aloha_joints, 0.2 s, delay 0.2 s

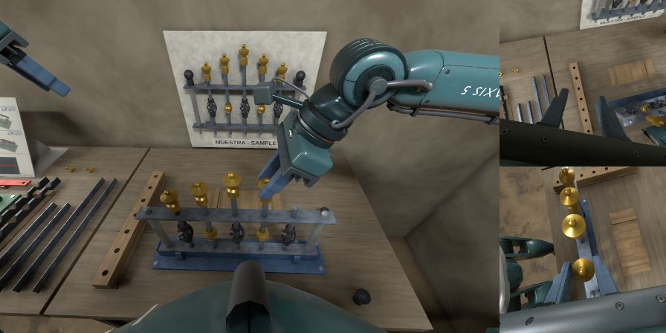R joints 105 42 -88 125 -72 66 -5, 341 -30 308, 1 46 -89, 100 -3 0, 32. L joints 123 70 -94 93 -77 91 -1, 487 375 424, 39 -18 -90, -45 -89 -1, 44. Torso joints 432. Base. Head 0 43. Camera 112 0 565, 73 0 -69, 0 -100 0
[2.147, 1.215, -1.641, 1.618, -1.337, 1.584, -0.018, 0.40, 1.829, 0.732, -1.541, 2.180, -1.253, 1.144, -0.095, 0.29, 0.432, 0.000, 0.000, 0.000, -0.002, 0.755]

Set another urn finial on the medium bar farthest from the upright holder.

[2.147, 1.216, -1.641, 1.618, -1.337, 1.583, -0.018, 0.40, 1.812, 0.734, -1.554, 2.188, -1.277, 1.129, -0.093, 0.00, 0.432, 0.000, 0.000, 0.000, -0.001, 0.755]
